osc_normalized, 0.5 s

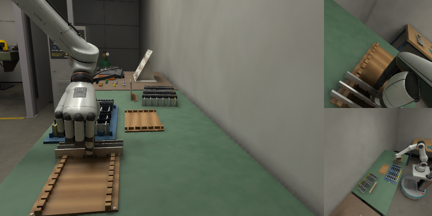R 508 -177 37, 1 0 -100, -19 -98 -1, 0, tips 21 53 177, 23 79 179, 9 62 105, -14 58 94, -30 55 84. Base. Camera 482 -863 344, 33 91 -26, 94 -34 2

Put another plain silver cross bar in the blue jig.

[0.002, 0.010, 0.002, 0.000, 0.000, 0.000, 0.99, 0.007, 0.093, -0.033, 0.014, -0.093, -0.039, 0.000, -0.001, -0.035, 0.000, -0.001, -0.026, 0.005, 0.008, -0.030, 0.000, 0.000, 0.000]
